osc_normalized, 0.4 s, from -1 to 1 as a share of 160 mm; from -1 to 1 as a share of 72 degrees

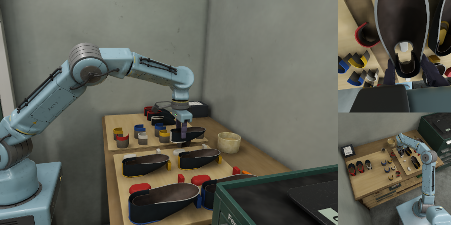R 645 -36 104, -1 -1 -100, 1 -100 1, 46. Camera 357 -820 416, 29 92 -28, 96 -29 3

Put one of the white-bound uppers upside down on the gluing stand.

[-0.006, -0.087, -0.020, 0.000, 0.000, 0.000, -0.18]
